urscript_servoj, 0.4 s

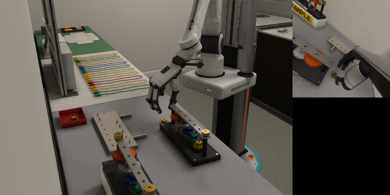R joints -27 9 125 -65 35 81, 565 173 875, 0 0 -100, 96 -29 0, 37, tips 21 37 176, 34 95 178, 9 95 178, -14 57 93, -30 56 84. Torso joints 459. Base. Camera 1369 1073 1452, -56 -72 -40, -78 63 -3
servoj([-0.4733, 0.1583, 2.1758, -1.1334, 0.6129, 1.4114])
rq_move(186)
set_thumb([0.021, 0.037, 0.176])
set_index([0.034, 0.095, 0.178])
set_middle([0.009, 0.095, 0.178])
set_ring([-0.014, 0.057, 0.093])
set_little([-0.030, 0.056, 0.084])
set_torso([0.459])
set_base([0.000, 0.000, 0.0000])

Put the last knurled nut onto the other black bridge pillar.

servoj([-0.4793, 0.2098, 2.1937, -1.2394, 0.5777, 1.5568])
rq_move(187)
set_base([0.000, 0.000, -0.0005])
